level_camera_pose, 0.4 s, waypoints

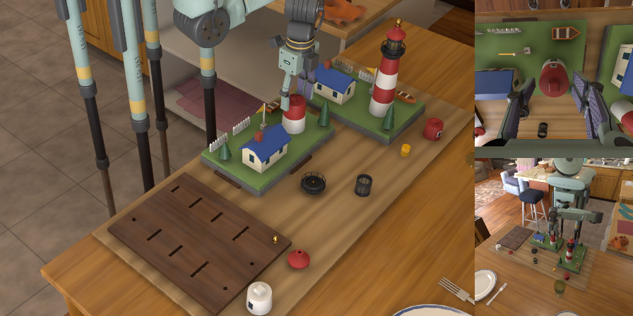R 141 865 1159, 0 100 0, 69 0 72, 63. Base. Camera 996, 0 68 74, 100 0 0
R535716540500600500569500572063 B500500500

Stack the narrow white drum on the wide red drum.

R534708532500600500568500573063 B500501500
